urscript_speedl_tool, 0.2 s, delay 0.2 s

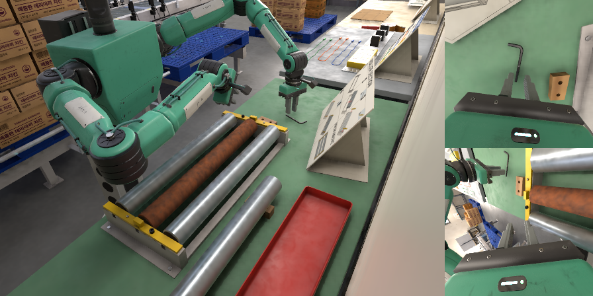R 13 475 942, 29 70 65, -28 71 -64, 26. L 254 633 1105, 0 100 -1, -85 -1 -53, 24. Base. Camera 1517, -4 59 80, 100 6 0

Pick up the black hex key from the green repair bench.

speedl(in_tool([-0.002, 0.002, -0.001, 0.00, 0.00, 0.00]), a=5) # right
rq_move(196) # right
speedl(in_tool([-0.002, 0.001, 0.055, 0.00, 0.00, 0.00]), a=5) # left
rq_move(200) # left
set_base([0.000, 0.000, 0.00])
